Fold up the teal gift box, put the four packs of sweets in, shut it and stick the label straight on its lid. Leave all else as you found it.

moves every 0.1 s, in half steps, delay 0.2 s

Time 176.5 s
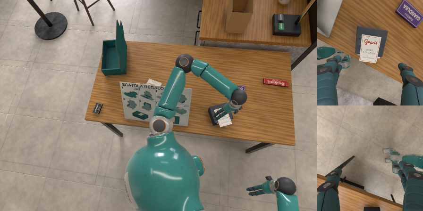C571 R612797241500600500408500462126t500425645i512574646m488574647e597720173 L573797336500600500592500538126t500575645i512426647m488426647e511732377

B542476565
B546474570
B548473574
B550473578
B551473579
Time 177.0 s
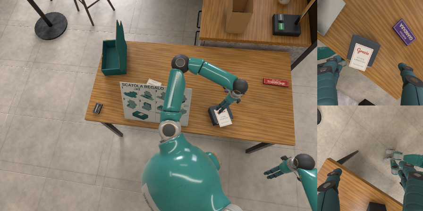C571 R636797269500600500419500441126t500425645i512574646m488574647e639720200 L575797351500600500581500559126t500575645i512426647m488426647e504732377

B552472579
B551472578
B548474574
B545476570
B541477565
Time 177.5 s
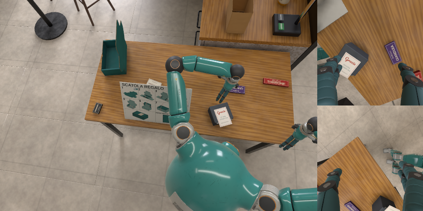C571 R653797306500600500438500421126t500425645i512574646m488574647e671720236 L573797369500600500562500579126t500575645i512426647m488426647e498732375

B536479558
B531482549
B526485540
B519488530
B512492520
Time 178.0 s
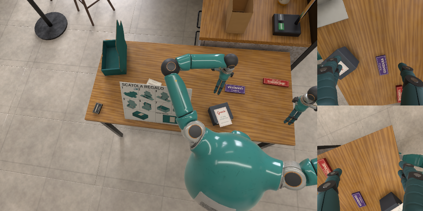C571 R660797340500600500458500409126t500425645i512574646m488574647e693720277 L567797383500600500542500591126t500575645i512426647m488426647e493732371

B506496510
hold
hold
hold
hold
